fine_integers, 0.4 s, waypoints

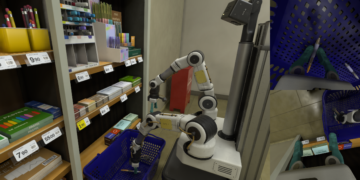R 407 -181 430, 0 0 -100, 0 100 0, 72. L 450 25 24, -1 0 -100, -35 94 0, 9. Camera 36 856 942, 43 -85 -32, -89 -45 0
40726,-18135,42964,-8,-31395,-11,7200,45020,2541,2355,5502,-30863,33,910

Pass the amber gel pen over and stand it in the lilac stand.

40713,-18125,42974,-8,-31410,-7,7200,45070,2527,10233,5392,-31010,45,78
